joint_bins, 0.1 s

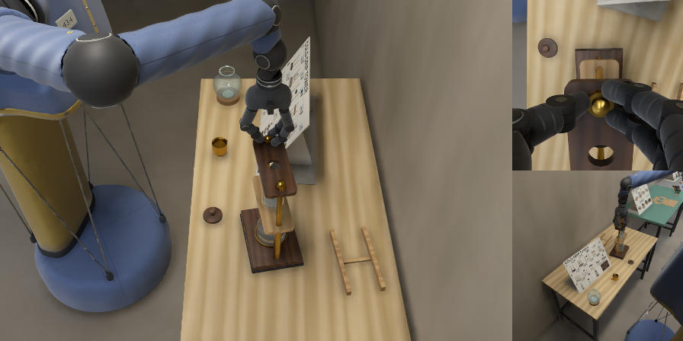R joints 117 34 -116 111 -73 17 145, 717 -160 356, -1 0 -100, 94 33 -1, 12, tips 0 -19 176, 15 13 177, -15 19 178. Torso joints 732. Base. Camera 924 -1183 1421, -15 64 -75, 97 23 1

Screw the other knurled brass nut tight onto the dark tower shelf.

128 128 128 128 128 128 128 0 128 128 128 128 128 128 128 128 128 128 128 128 128
